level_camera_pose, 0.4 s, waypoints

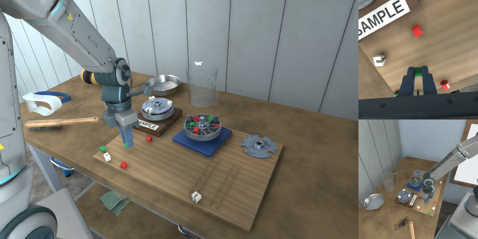R -182 463 561, -1 100 0, 61 0 -79, 13. Camera 1371, -3 57 82, 100 6 0
R455616390499600500561500421013

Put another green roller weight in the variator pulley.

R487602400500600500572500430009
